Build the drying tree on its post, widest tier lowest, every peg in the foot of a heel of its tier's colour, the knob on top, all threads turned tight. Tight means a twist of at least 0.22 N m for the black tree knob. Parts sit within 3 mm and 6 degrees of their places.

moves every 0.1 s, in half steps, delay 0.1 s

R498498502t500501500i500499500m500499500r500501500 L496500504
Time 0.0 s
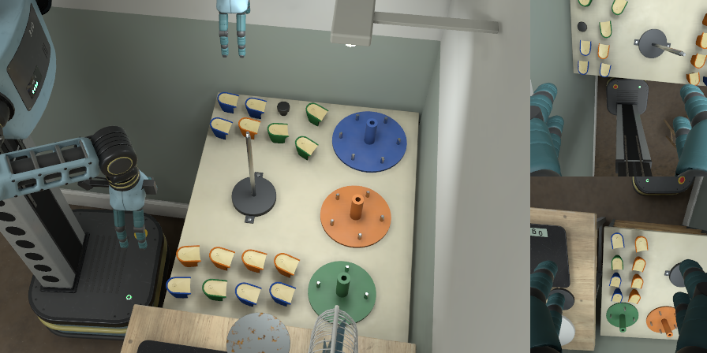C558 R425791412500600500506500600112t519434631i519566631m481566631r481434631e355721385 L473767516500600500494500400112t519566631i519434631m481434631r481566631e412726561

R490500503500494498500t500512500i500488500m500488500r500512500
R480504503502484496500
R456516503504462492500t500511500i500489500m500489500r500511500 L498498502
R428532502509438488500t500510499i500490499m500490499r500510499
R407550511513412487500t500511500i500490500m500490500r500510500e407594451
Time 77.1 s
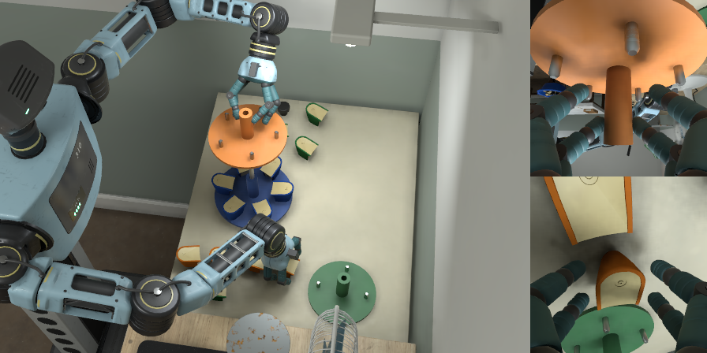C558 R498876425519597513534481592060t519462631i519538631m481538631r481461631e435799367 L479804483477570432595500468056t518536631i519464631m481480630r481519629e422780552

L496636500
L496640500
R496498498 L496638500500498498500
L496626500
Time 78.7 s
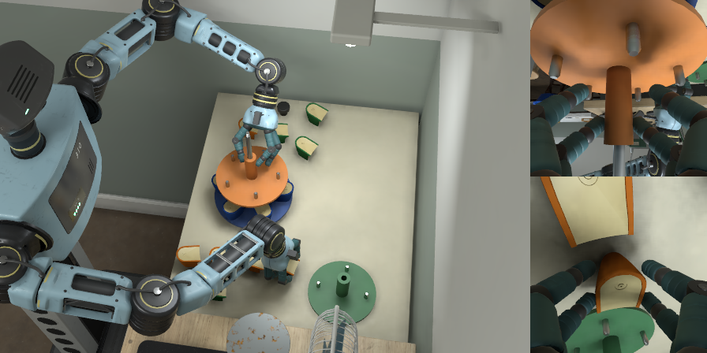C558 R498877425520597513534481592039t519473631i519528631m481529631r481470631e435799367 L479846483478569432595499469056t518536631i519464631m481479630r481521630e422789551

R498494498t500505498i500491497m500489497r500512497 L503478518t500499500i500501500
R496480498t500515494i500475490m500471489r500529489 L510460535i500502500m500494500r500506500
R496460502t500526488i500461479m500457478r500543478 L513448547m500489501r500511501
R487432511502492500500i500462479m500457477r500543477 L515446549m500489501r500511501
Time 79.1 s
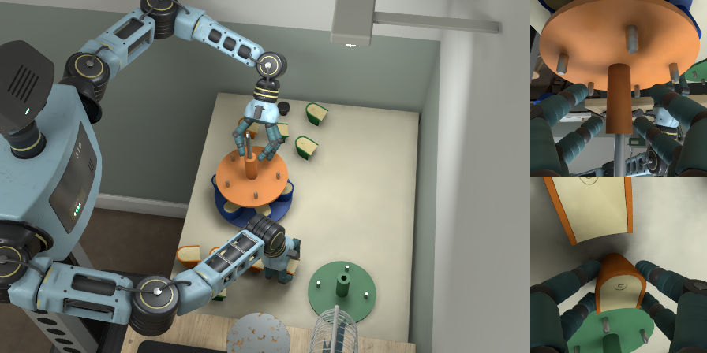C558 R498875425520597513534481592029t519477629i519523630m481527631r481472631e435799367 L480842487478570432595499469057t518537631i519463631m481474630r481525630e422789551

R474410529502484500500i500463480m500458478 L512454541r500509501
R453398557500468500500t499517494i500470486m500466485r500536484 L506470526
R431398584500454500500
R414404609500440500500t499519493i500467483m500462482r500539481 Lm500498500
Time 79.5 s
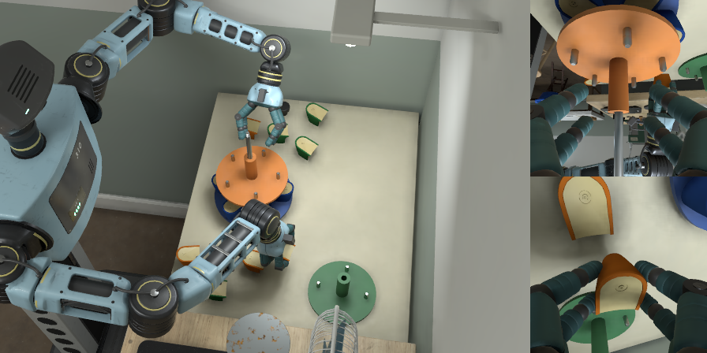C558 R494862430519597515525480595028t519479628i519522630m481526630r481472631e436793364 L482836493478570432595499469056t518536631i519464631m481465631r481535631e421787552

R403408623500432500500t500520492i500464480m500460479r500543477 Lm500499500
R396412628498428500500m500461479
R394412630498426500500
R396416628500428500500
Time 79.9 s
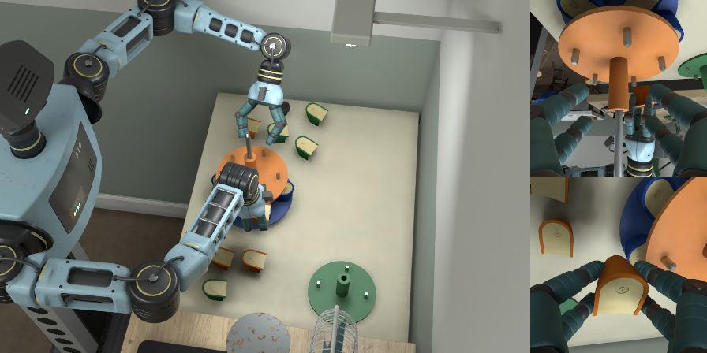C558 R478847451512597520486481597025t520481628i519521629m481524630r481473631e438785371 L482836493478569432595499469056t518536631i519464631m481464631r481536631e421787552

R403420621500432502500
R418434597500446502500
R438452573500460502500
R462470542502476500500
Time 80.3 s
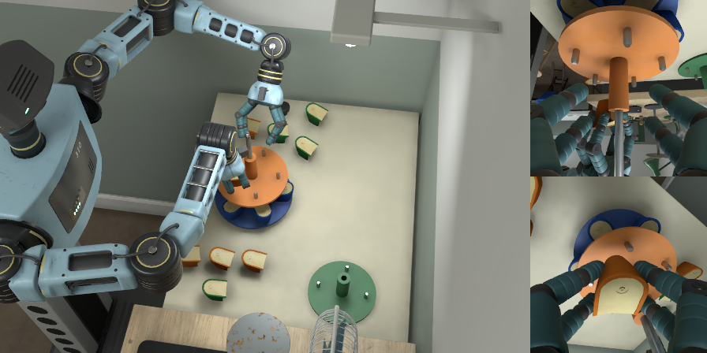C558 R465836468504597522456482588025t520481628i519521629m481524630r481473630e438781383 L482836493478569432595499469056t518536631i519464631m481464631r481536631e421787552

hold
hold
hold
hold
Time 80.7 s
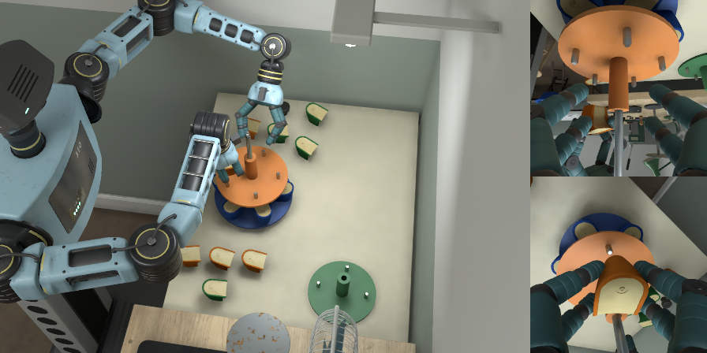C558 R463834471503597523452481586025t520481628i519521629m481524630r481473630e438781385 L482836493478570432595499469056t518536631i519464631m481464631r481536631e421787552

hold
R496514500494492500500
R496530500490484501500
R494546500486480501500
R494552500488482501500
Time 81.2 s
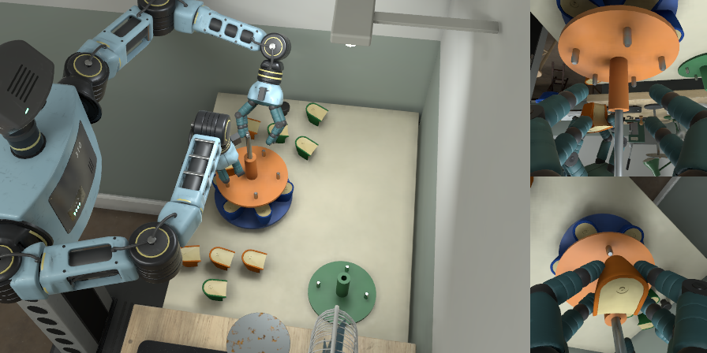C558 R462836471502598521449483584025t520481628i519521629m481524630r481473630e437781386 L482835493478570432595499469056t518536631i519464631m481464631r481536631e421787552

R494546500492486500500
R496538500
R496532498
R496532498
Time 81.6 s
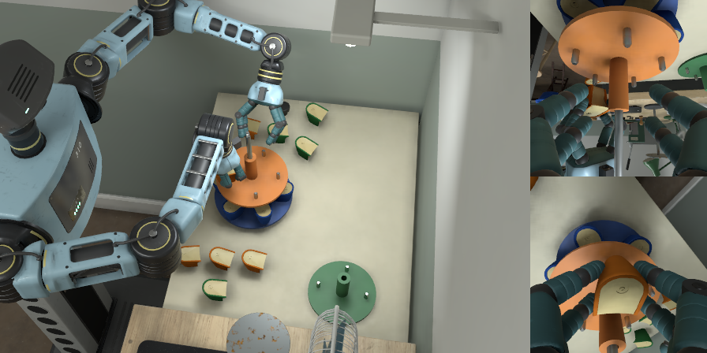C558 R462844471500599516442487581025t520481628i519521629m481524630r481473630e437784390 L482836493478569432595499469056t518536631i519464631m481464631r481536631e421787552

R498534498
R498534498
R498524498
Rt499519493i501464479m501462479r501543476
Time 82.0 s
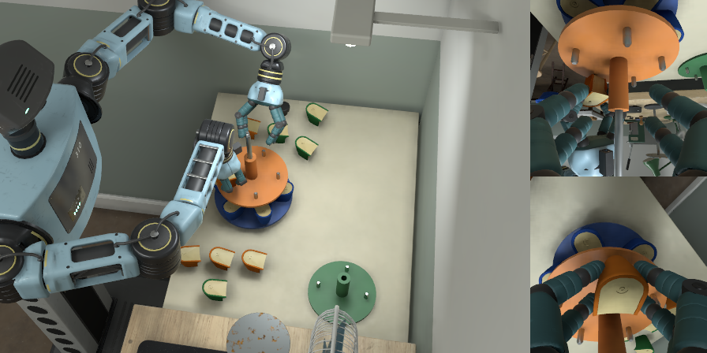C558 R462849471500599516442487580025t520481628i519521629m481524630r481473630e436787390 L482836493478570432595499469056t518536631i519464631m481464631r481536631e421787552

hold
R496500498
Ri501464479m501462479r501542477
hold
Rt499514495i501471486m501470486r501534485
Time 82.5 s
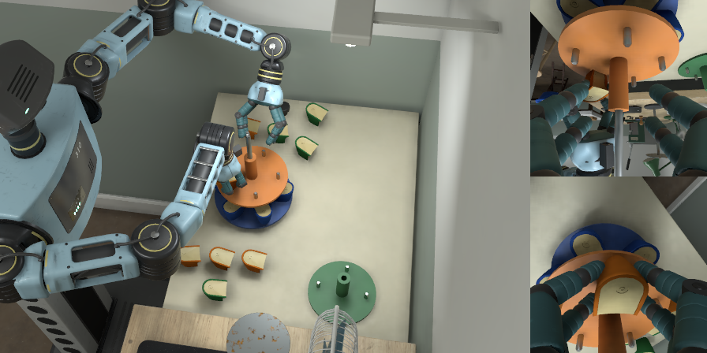C558 R462851471500599516442487580025t519481628i519521629m481524630r481473630e436787390 L482836493478569432595499469056t518536631i519464631m481464631r481536631e421787552

R498498498t500505499i500490497m500489497r500512497
Rt500499500i500501500m500501500r500499500
Rt500497500i500503500m500503500r500497500
R498494498t500495500i500504500m500505500r500496500 L496496498
R498480498t499484501i500514500m500513500r500488500 L496484498
R498460498t499485502i500516501r500486500 L492468500500504500500
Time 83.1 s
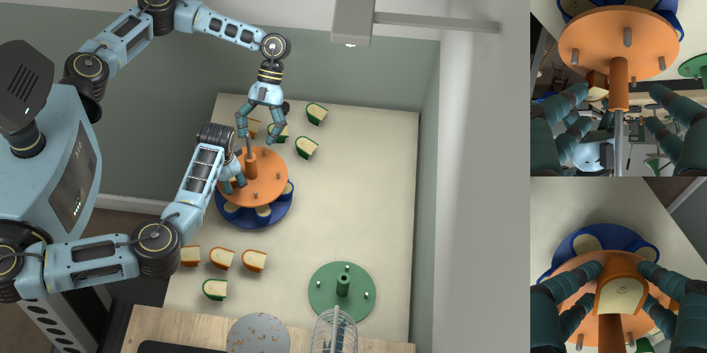C558 R462850471500599516442487580033t520476629i519526630m481528630r481468631e436787390 L482835493478569432595499469056t518536631i519464631m481464631r481536631e421787552

R498426498i500512501m500509501r500493500 L476456501502516498500e502482502
R500400494i500505501r500499500 L454452503506534498500e502484500
R511394477498496498500r500503500 L419470507510562495500e502488500
R527410451498490496500 L385492509515588491500e498492502
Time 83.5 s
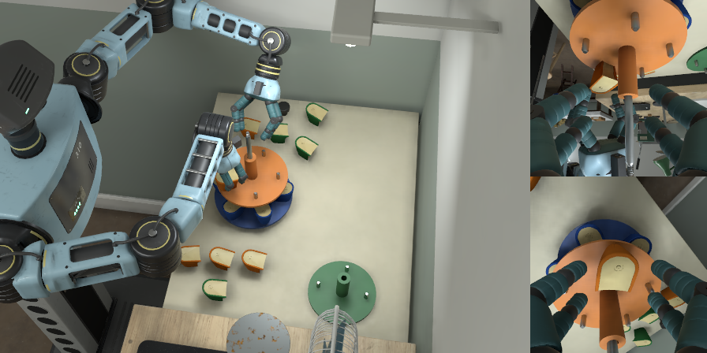C558 R463837470501599516442487580060t519463631i519539631m481539631r481460631e437781389 L476829494469571437590499456056t518536631i519464631m481464631r481536631e420784553

R553448417498482494500 L361516512517610487500
R575484384496476492500 L347528513515620483500
R590512361496472492500 L343534513513626481500
R599528349497468490500 L345536509511626481500
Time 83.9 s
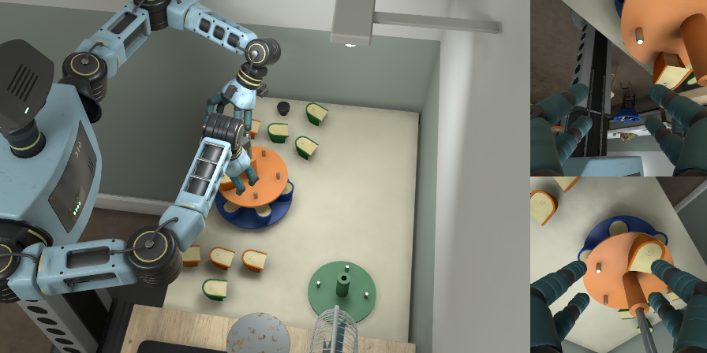C558 R471832459502599515434490575060t519462631i519538631m481539631r481461631e438778382 L457832496450578464557498418056t518536631i519464631m481464631r481536631e419783553

R601534346497468488500t500499500 L366536494507628478500
R601536344497468488500 L393538474503628478500
R599536347497468488500 L431538446497628478500
R595534353497470488500 L462538422493626480500e596536437
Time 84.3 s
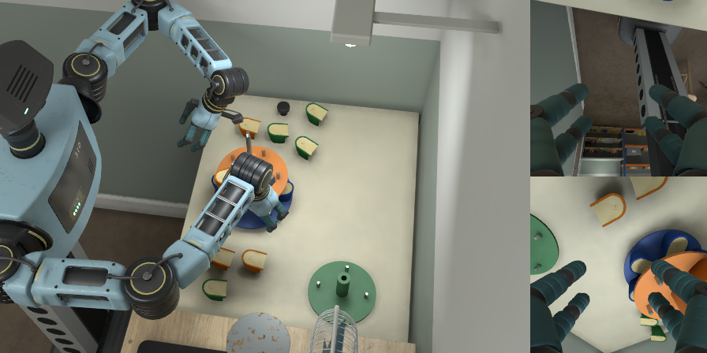C558 R487837435505599515422495562060t519462631i519538631m481539631r481461631e438780367 L437838496448586504492500400056t518536631i519464631m481464631r481536631e417784554

R577528380499476490500 L485538405489626479500e609538418
R557520409498482492500 L494536399487624481500e610526406
R533510446 L496536398483624483500e602510400
R514504473 L496536400479624485500e590492397
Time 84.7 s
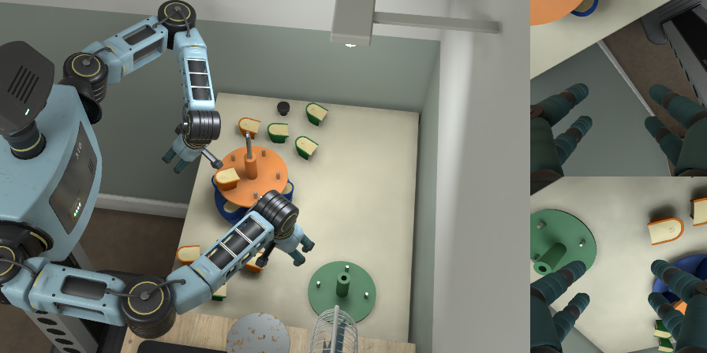C558 R500841417508599515414499552061t519462631i519538631m481539631r481461631e436783360 L435844483469591528431499427056t518536631i519464631m481464631r481536631e433790543

R503500490500498498500 L496538402477624489500
L498538402476624493500
L498538402474624497500
L500538402474624500500
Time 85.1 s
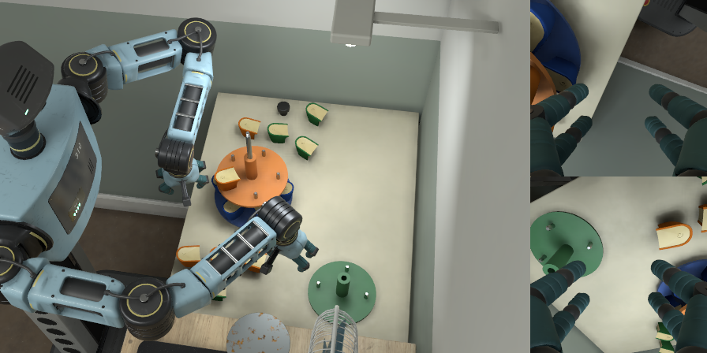C558 R501841415508599515414500550061t519462631i519538631m481539631r481461631e436783359 L436850467495595530401499486056t518536631i519464631m481464631r481536631e446790528

L500540402474624504500
L502540404475624509500
L502540404477624513500
L504538404479624517500
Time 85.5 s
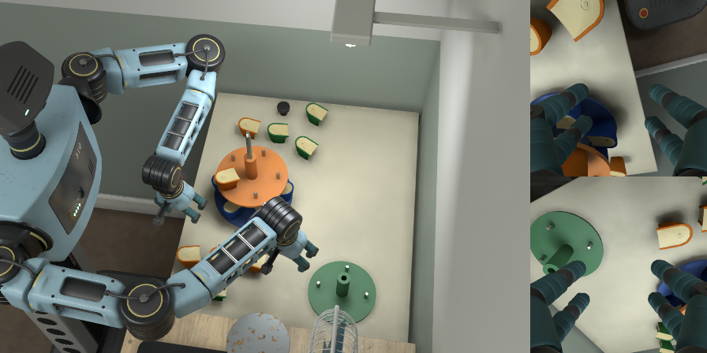C558 R501841415509599515414500551061t519462631i519538631m481539631r481461631e436783359 L437857450508599514418499557056t518536631i519464631m481464631r481536631e452792515

L505538406483620519500
L505536410485614519500
L504530426489594515500
L503520444491570514500
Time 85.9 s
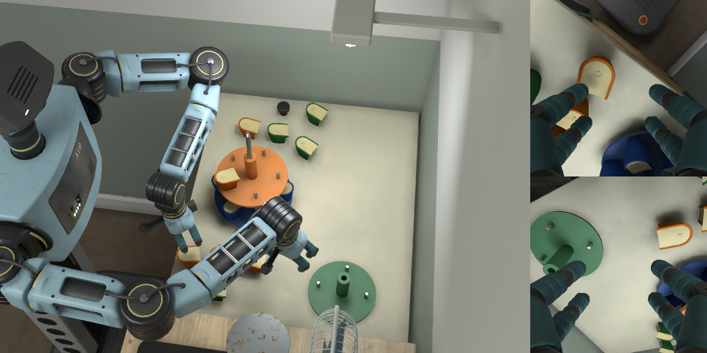C558 R501841415509599515414500551061t519462631i519538631m481539631r481461631e436783359 L437863437504600504461498592056t518536631i519464631m481464631r481536631e453793509

L502512466494542508500
hold
hold
hold
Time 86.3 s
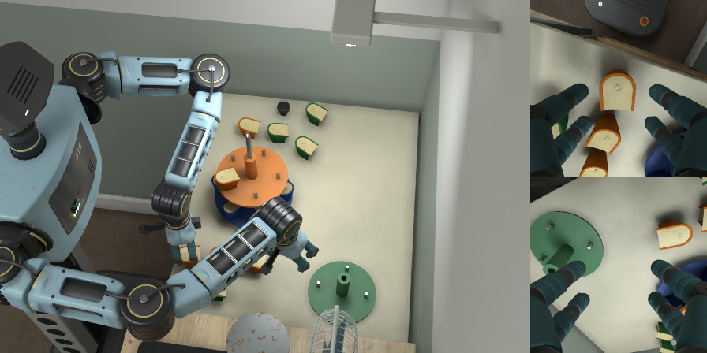C558 R501841415509599515414500551061t519462631i519538631m481539631r481461631e436783359 L438865432500600500484500599056t518536631i519464631m481464631r481536631e454794504

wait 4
R496498502 L498500502
hold
L500500502
hold
hold
hold
L498512500t500503500i500497500m500497500r500503500
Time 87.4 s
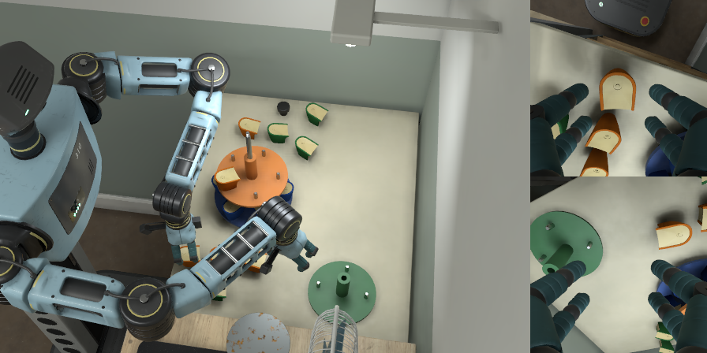C558 R501841415509599515414500551061t519462631i519538631m481539631r481461631e436783359 L438865432500600500485500599056t518536631i519464631m481464631r481536631e454794505

L498526498502500500500
L498544498m500497500r500503500
L498556498
L498554500
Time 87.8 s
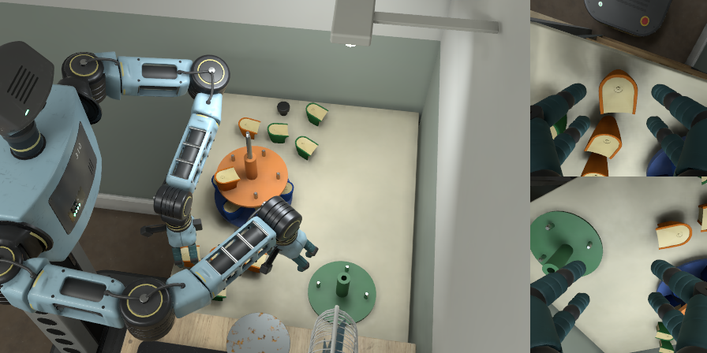C558 R501841415509599515414500551061t519462631i519538631m481539631r481461631e436783359 L438868432500600500485500599061t518539631i519462631m481462631r481538631e454795504

L498544500
hold
L498512500
hold
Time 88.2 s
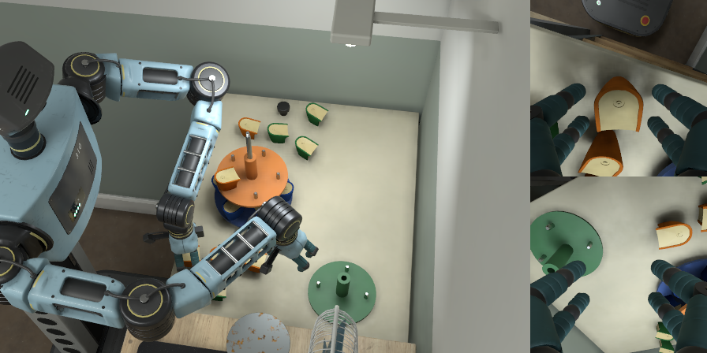C558 R501841415509599515414500551061t519462631i519538631m481539631r481461631e436783359 L438875432500600501485499599062t518539631i519461631m481462631r481539631e453799503

hold
hold
Lt500494500i500506500m500506500r500494500
L498498502t500488500i500512500m500512500r500488500
Lt500488500i500512500m500512500r500488500
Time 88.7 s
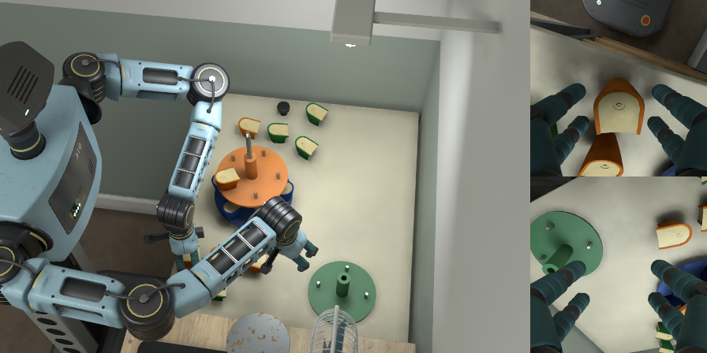C558 R501841415509599515414500551061t519462631i519538631m481539631r481461631e436783359 L438876432500600501485499599060t518538631i519462631m481462631r481538631e453799503

L498496500t500488500i500512500m500512500r500488500
Lt500498500i500502500m500501500r500499500
L498494500t500495498i500510497m500512497r500488497
L498482500t500486495i500524491m500528490r500472490
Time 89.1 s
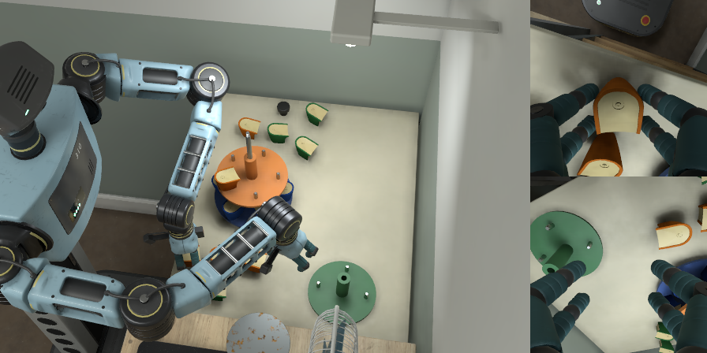C558 R501841415509599515414500551061t519462631i519538631m481539631r481461631e436783359 L438876432500600501485499599035t518525631i519474631m481471631r481529632e453799503

L498464502t500475489i500539480m500542479r500458479
L506436506500490500500t500475489i500538479m500543477r500456476
L513410513500476500500i500537480
L534396528500448500500r500457477
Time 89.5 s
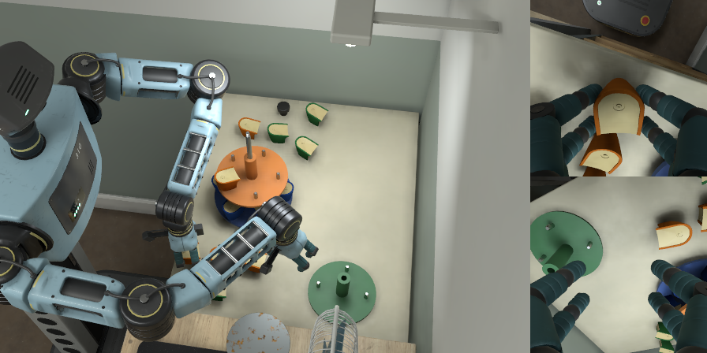C558 R501841415508599515414500551061t519462631i519538631m481539631r481461631e436783359 L438871432500600500484500599028t519522629i519478630m481473631r481527631e454797504

L552390543500422500500t500477490
L567392556500400500500
L576394565500386500500
L580396569502378500500
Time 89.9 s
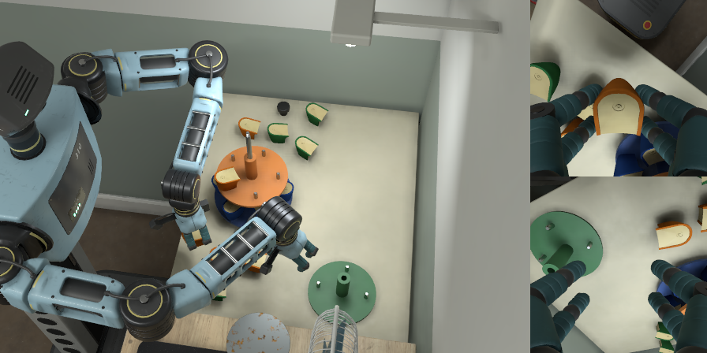C558 R501841415509598515414500551061t519462631i519538631m481539631r481461631e436783359 L445855437500600500452500588028t519522629i519478630m481473631r481527631e453789512

L584396569502374500500
L584396569502372500500
Re502500504 L584396569502372498500e475454551
L584396569502374498500e475452545
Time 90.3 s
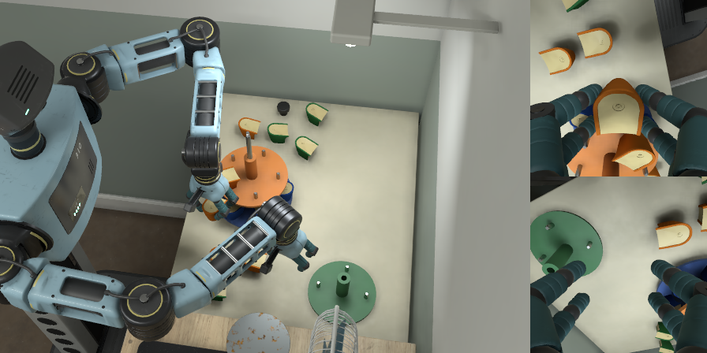C558 R501841415509599515414500551061t519462631i519538631m481539631r481461631e436783359 L460837449499600500405500532028t519522629i519478630m481473631r481527631e448781526

L582398569502374498500
R498498500 L584406569500374500500
L582422569500374500500
L582462569500374498500
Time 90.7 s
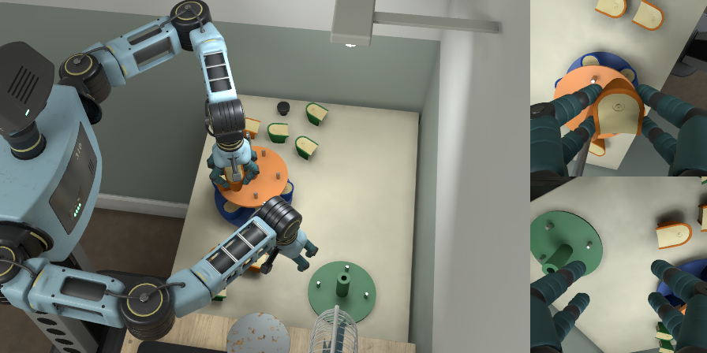C558 R501841415508599515414500551061t519462631i519538631m481539631r481461631e436783359 L471824459500600500404500473028t519522629i519478630m481473631r481527631e445776530

L582506569502374498500
L580550567502378498500
L577580563502384500500
L561582552502406498500
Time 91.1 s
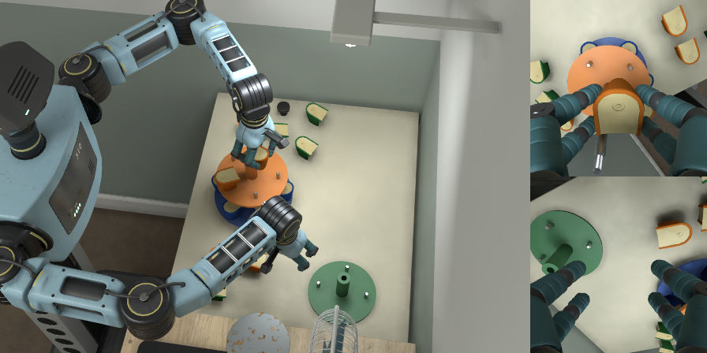C558 R501841415509599515414500551061t519462631i519538631m481539631r481461631e436783359 L486823471499600499448499415028t519522629i519478630m481473631r481527631e443777534

L544568539502430498500
L525542523502458498500
hold
hold
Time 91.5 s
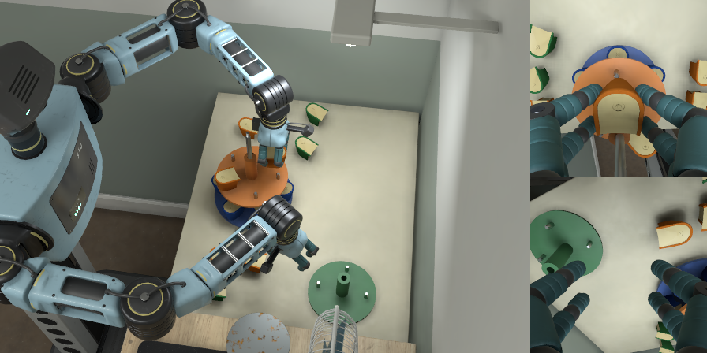C558 R501841416508599515414500551061t519462631i519538631m481539631r481461631e436783359 L493832477499600500482500402028t519522629i519478630m481473631r481527631e442780534

Lt500483494i500530486m500536483r500464483
L498500498t500486496i500525490m500531487r500468487
L498500498500500498500
hold
hold
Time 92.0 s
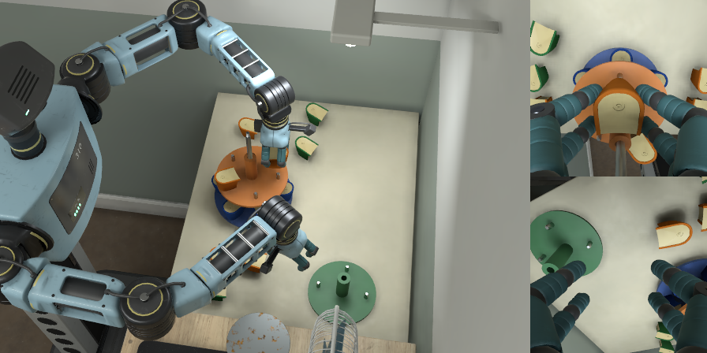C558 R501841415508599515414500551061t519462631i519538631m481539631r481461631e436783359 L494833477500600500485500401029t519523629i519478630m481473631r481527631e442780534

L498512496e504496496
L500526496
L500538494
L500544496t500484495i500527488m500534485r500466485
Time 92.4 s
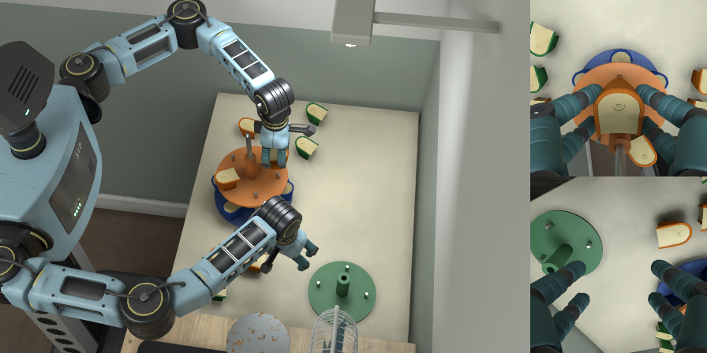C558 R501841415509599515414500551061t519462631i519538631m481539631r481461631e436783359 L494836477500600500485500401029t519523629i519478630m481473631r481527631e443780534

L498540496
L498536498
L498532498
L498532498
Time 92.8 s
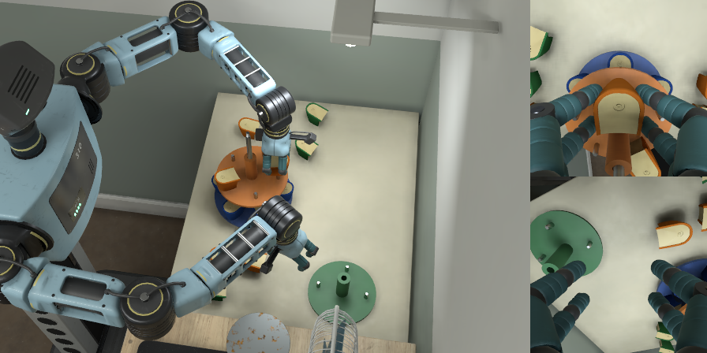C558 R501841416508599515414500551061t519462631i519538631m481539631r481461631e436783359 L494842477500600500485500401029t519523629i519478630m481473631r481527631e443782534

L496534500
L496534500
L496524500
hold
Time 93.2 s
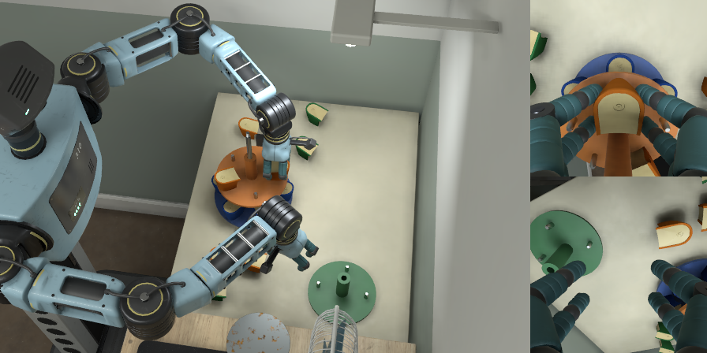C558 R501841415508599515414500551061t519462631i519538631m481539631r481461631e436783359 L494848477500600500485500401029t519523629i519478630m481473631r481527631e443784533

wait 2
L498498498
hold
Lt500488496i501521492m501526490r501473490
Lt500496499i500507498m500509498r500491498
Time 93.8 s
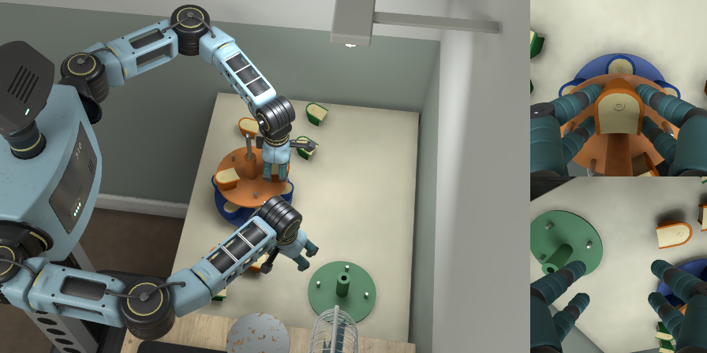C558 R501841415508599515414500551061t519462631i519538631m481539631r481461631e436783359 L494849477500600500485500401030t519523629i519477630m481473631r481528631e443784533

L498496498t500501500i500499500m500499500r500501500
Lt500503500i500497500m500497500r500503500
L498494498t500505500i500496500m500495500r500505500
L498480500t500511501i500489501m500491500r500509500
L496464498500498500500i500489501m500493500r500507500
L497438488502488500500i500492501m500496500r500504500
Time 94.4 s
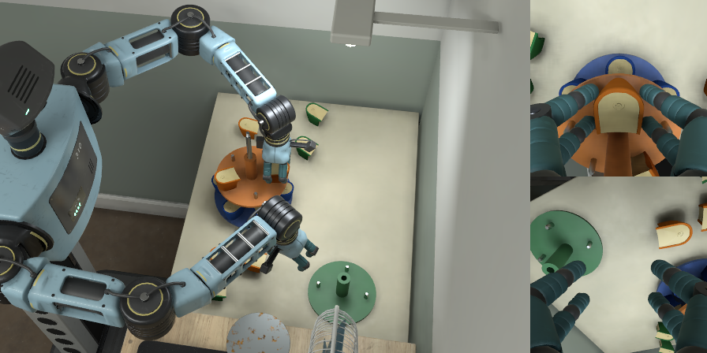C558 R501841415508599515414500551061t519462631i519538631m481539631r481461631e436783359 L494848477500600500485500401040t519529630i519472630m481468631r481533631e443784533

L495422476502472500500
L495420450504442500500
L494430428506414500500
L493446407508392502500
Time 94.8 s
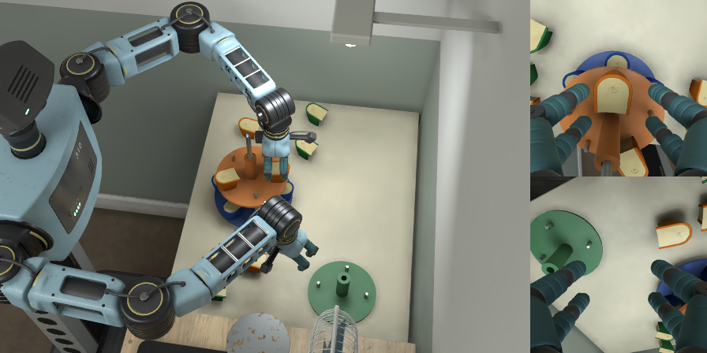C558 R501841416508599515414500551061t519462631i519538631m481539631r481461631e436783359 L494838474500600501498501400055t519535630i519465631m481464631r481536631e444781532

L490460399508378502500
L478482403508370504500e537490422
L463506412508366504500e526498437
L446534425506366506500
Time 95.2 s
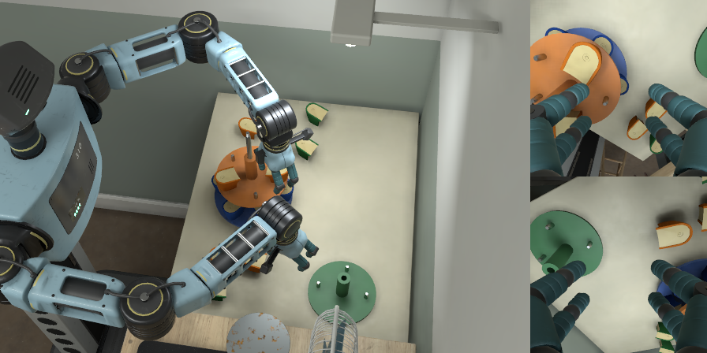C558 R501841415508599515414500551061t519462631i519538631m481539631r481461631e436783359 L493831460497600504555505417055t519536630i519465631m481464631r481536631e451778520

L436556436504366506500
L427570444502366508500
L425576448502366508500
L421578447499366510500
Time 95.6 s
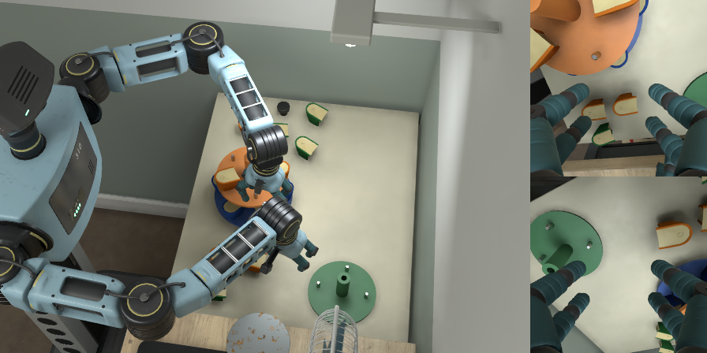C558 R501841415508599515414500551061t519462631i519538631m481539631r481461631e436783359 L485838449492600503596509473055t519536630i519465631m481464631r481536631e453781515

L421578447498366508500
L421578449496366508500
L421578449496366508500
L423576451494370508500
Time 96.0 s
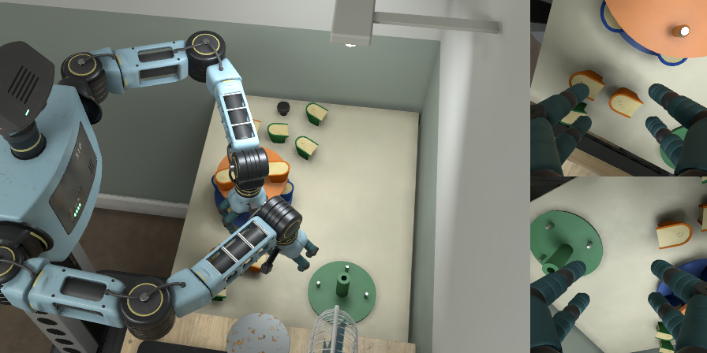C558 R501841415508599515414500551061t519462631i519538631m481539631r481461631e436783359 L473850440489599495590513542055t519536630i519465631m481464631r481536631e452788515

L427572454494376508500e492540500
L438558460494398506500
L452542471494424504500
L471524482496454502500
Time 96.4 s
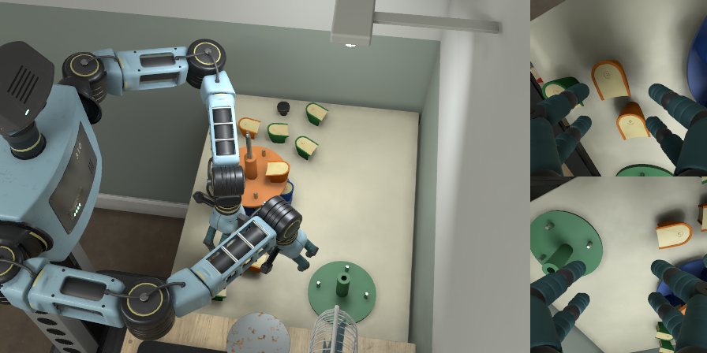C558 R501841415508599515414500551061t519462631i519538631m481539631r481461631e436783359 L461863432493598484539517590055t519536630i519465631m481464631r481536631e451795515

hold
L494504498498490500500
hold
hold
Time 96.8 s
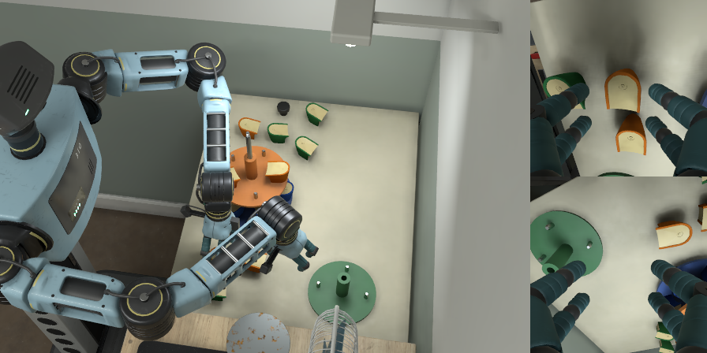C558 R501841415508599515414500551061t519462631i519538631m481539631r481461631e436783359 L459865430495598482526519595055t519536630i519465631m481464631r481536631e451796515

hold
L496512498t500503501i500496500m500497500r500503500
L496526498
L496544498i500497500
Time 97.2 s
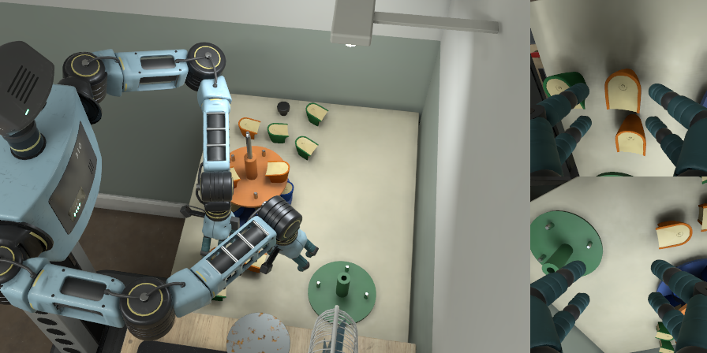C558 R501841415508599515414500551061t519462631i519538631m481539631r481461631e436783359 L459865431495598481525519595056t519536631i519464631m481464631r481537631e451797515

L498554498
L500552500
L498542500
L498526500
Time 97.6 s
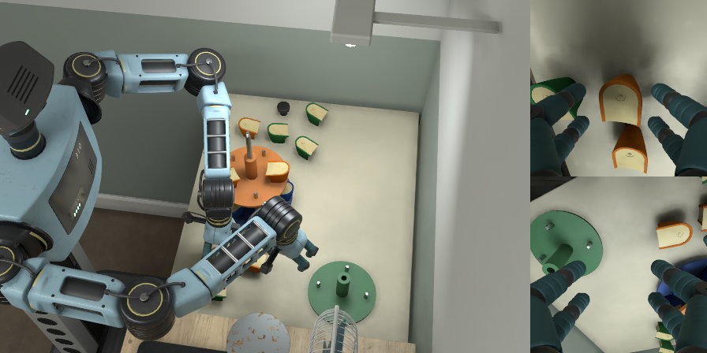C558 R501841415509599515414500551061t519462631i519538631m481539631r481461631e436783359 L458873430495598482525519595061t519538631i519461631m481461631r481539631e450800514

hold
L498504500500500498500
hold
hold
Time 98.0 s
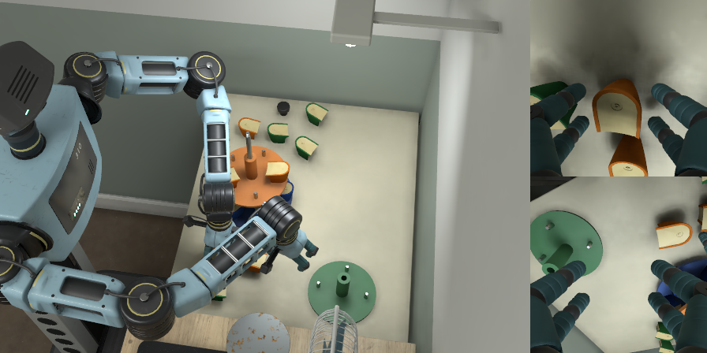C558 R501841415509599515414500551061t519462631i519538631m481539631r481461631e436783359 L458876430495598482525519595061t519538631i519461631m481461631r481539631e450802513

hold
Lt499494500i500506500m500506500r500494500
L498498500t499488500i500512500m500512500r500488500
L498496500t500488500i500512500m500512500r500488500
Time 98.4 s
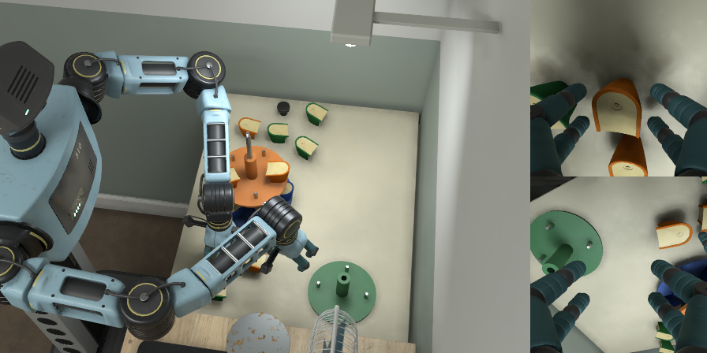C558 R501841415508599515414500551061t519462631i519538631m481539631r481461631e436783359 L459876430495598482526519595056t519536632i519463631m481463631r481537631e450802513

Lt500488500i500512500m500512500r500488500
Lt500494500i500507500m500510500r500489500
L498494500t500494500i500506500m500499500r500501500
L498480500t500493498i500509498m500510498r500491498
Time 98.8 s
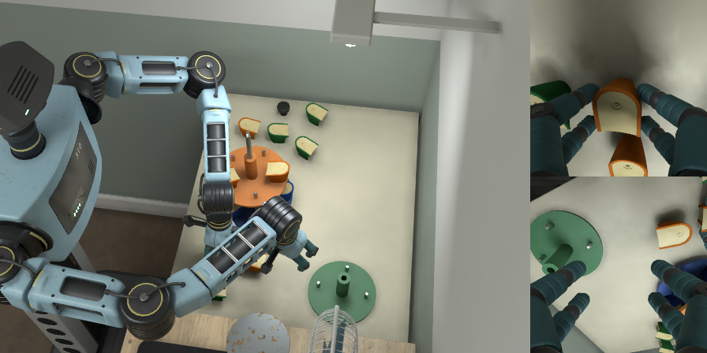C558 R501841415508599515414500551061t519462631i519538631m481539631r481461631e436783359 L459876430495598482526519595034t518524632i519474632m481471632r481529632e450801513

L498460502t500482493i500526490m500528490r500473490
L495426514500504500500t500472487i500540478m500543479r500458479
L490396529500508500500t500471485i500543474m500546475r500455475
L482374561500514500500e488436565
